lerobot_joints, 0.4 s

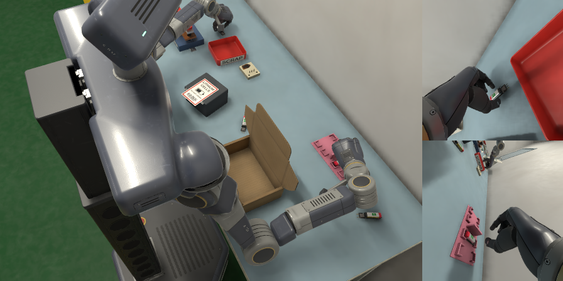R joints 38 34 -34 73 79 -70 -107, 601 -164 78, 61 27 -74, 0 94 34, 11, tips 15 29 124, 15 65 125, 7 43 74, -10 40 66, -22 39 60. L joints 65 53 -50 52 34 -50 -28, 543 628 22, -4 37 -93, -100 -10 1, 16, tips 15 -26 124, 15 -69 125, 6 -44 74, -10 -40 66, -22 -39 60. Torso joints 586. Base. Camera -37 -545 1032, 23 52 -82, 91 -42 -1
{"right_j1.pos": 37.7, "right_j2.pos": 33.5, "right_j3.pos": -33.9, "right_j4.pos": 72.7, "right_j5.pos": 79.1, "right_j6.pos": -70.0, "right_j7.pos": -107.1, "right_grip.pos": 11, "right_thumb_x.pos": 15.1, "right_thumb_y.pos": 28.6, "right_thumb_z.pos": 124.3, "right_index_x.pos": 15.2, "right_index_y.pos": 64.9, "right_index_z.pos": 125.5, "right_middle_x.pos": 6.7, "right_middle_y.pos": 43.3, "right_middle_z.pos": 73.9, "right_ring_x.pos": -9.8, "right_ring_y.pos": 40.3, "right_ring_z.pos": 65.8, "right_little_x.pos": -21.6, "right_little_y.pos": 38.9, "right_little_z.pos": 59.8, "left_j1.pos": 64.9, "left_j2.pos": 52.8, "left_j3.pos": -49.8, "left_j4.pos": 52.4, "left_j5.pos": 33.7, "left_j6.pos": -50.3, "left_j7.pos": -28.3, "left_grip.pos": 16, "left_thumb_x.pos": 15.2, "left_thumb_y.pos": -25.6, "left_thumb_z.pos": 124.3, "left_index_x.pos": 15.2, "left_index_y.pos": -68.8, "left_index_z.pos": 125.3, "left_middle_x.pos": 6.3, "left_middle_y.pos": -43.6, "left_middle_z.pos": 74.3, "left_ring_x.pos": -9.7, "left_ring_y.pos": -40.5, "left_ring_z.pos": 66.3, "left_little_x.pos": -21.5, "left_little_y.pos": -39.1, "left_little_z.pos": 60.1, "t1.pos": 586.1, "forward.pos": 0.0, "left.pos": 0.0, "turn_left.pos": 0.0}

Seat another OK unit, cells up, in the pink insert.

{"right_j1.pos": 37.7, "right_j2.pos": 33.5, "right_j3.pos": -33.9, "right_j4.pos": 72.7, "right_j5.pos": 79.1, "right_j6.pos": -70.0, "right_j7.pos": -107.1, "right_grip.pos": 11, "right_thumb_x.pos": 15.2, "right_thumb_y.pos": 28.4, "right_thumb_z.pos": 124.3, "right_index_x.pos": 15.0, "right_index_y.pos": 64.2, "right_index_z.pos": 125.4, "right_middle_x.pos": 6.6, "right_middle_y.pos": 43.4, "right_middle_z.pos": 74.1, "right_ring_x.pos": -9.8, "right_ring_y.pos": 40.5, "right_ring_z.pos": 65.8, "right_little_x.pos": -21.4, "right_little_y.pos": 38.8, "right_little_z.pos": 59.8, "left_j1.pos": 64.7, "left_j2.pos": 52.7, "left_j3.pos": -49.6, "left_j4.pos": 50.9, "left_j5.pos": 34.1, "left_j6.pos": -48.9, "left_j7.pos": -29.4, "left_grip.pos": 6, "left_thumb_x.pos": 15.3, "left_thumb_y.pos": -32.0, "left_thumb_z.pos": 124.3, "left_index_x.pos": 15.3, "left_index_y.pos": -60.7, "left_index_z.pos": 125.4, "left_middle_x.pos": 6.2, "left_middle_y.pos": -43.7, "left_middle_z.pos": 73.7, "left_ring_x.pos": -9.8, "left_ring_y.pos": -40.8, "left_ring_z.pos": 65.9, "left_little_x.pos": -21.4, "left_little_y.pos": -39.1, "left_little_z.pos": 60.2, "t1.pos": 586.1, "forward.pos": 0.0, "left.pos": 0.0, "turn_left.pos": 0.0}
